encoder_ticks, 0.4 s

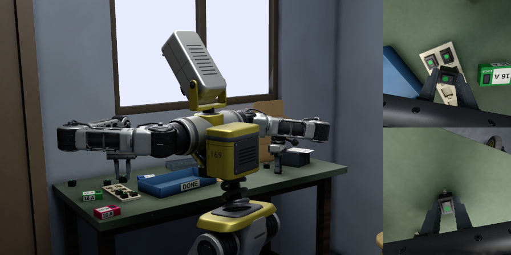R joints 102 135 -103 113 -100 89 142, 118 -568 23, 0 0 -100, -28 96 0, 23. L joints 93 39 -90 114 -87 91 26, 385 120 90, -1 1 -100, 76 65 0, 30. Torso joints 332. Base. Camera -998 1183 557, 68 -72 -16, -73 -68 -3
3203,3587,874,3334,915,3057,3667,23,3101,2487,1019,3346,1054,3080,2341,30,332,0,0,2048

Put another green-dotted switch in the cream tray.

3203,3587,874,3334,915,3056,3667,17,3086,2399,1025,3141,1036,3076,1888,24,332,0,0,2048
